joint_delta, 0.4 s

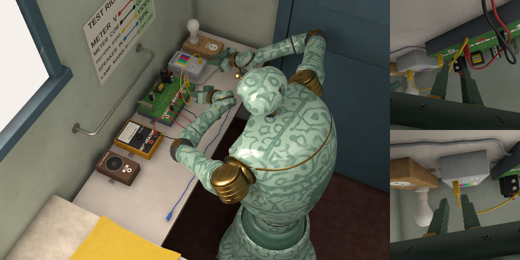R joints 67 73 -85 109 5 -35 92, 594 -363 98, 89 11 -45, -17 98 -9, 22. L joints 71 -9 -90 85 35 -105 91, 530 -156 106, 83 -14 -53, 39 84 39, 22. Torso joints 257. Base. Camera -267 835 1684, 36 -44 -82, -80 -60 -3

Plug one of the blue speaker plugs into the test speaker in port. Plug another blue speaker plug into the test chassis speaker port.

R552513453624649253352500 L495538496613701198325500 B500500500
